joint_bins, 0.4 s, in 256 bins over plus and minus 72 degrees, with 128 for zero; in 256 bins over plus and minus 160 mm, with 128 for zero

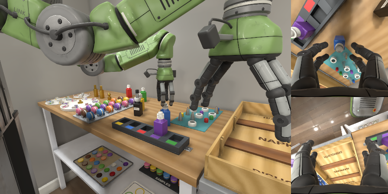R joints 42 -35 89 64 106 164 -26, 340 -428 1071, 0 0 -100, 0 100 0, 126, tips 18 -74 147, 18 74 147, -18 74 147, -18 -74 147. L joints -31 11 32 68 122 145 37, 486 -44 981, 0 0 -100, 43 90 0, 58, tips 19 37 147, 18 -37 147, -18 -38 147, -18 38 147. Torso joints 833. Base. Camera 83 -563 1170, 49 84 -25, 86 -51 -4

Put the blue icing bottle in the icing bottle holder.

128 128 128 128 128 128 128 255 128 128 128 128 128 128 128 128 128 128 128 128 128 132 116 128 141 112 140 90 128 123 128 128 132 128 128 132 128 128 124 128 128 128 128 128
